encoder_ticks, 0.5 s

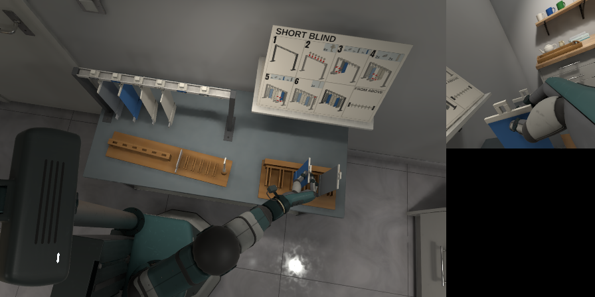R joints -40 34 125 -56 73, 504 419 279, 19 91 -36, 98 -18 8, 0, tips 15 42 123, 21 50 125, 5 51 124. Torso joints 659. Base. Camera 232 175 1316, -3 27 -96, 99 15 1
1595,2440,3472,1412,2878,0,15,42,123,21,50,125,5,51,124,659,0,0,2048

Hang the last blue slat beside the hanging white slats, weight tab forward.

1588,2393,3494,1439,2877,0,22,79,99,18,22,107,5,38,117,659,0,0,2048
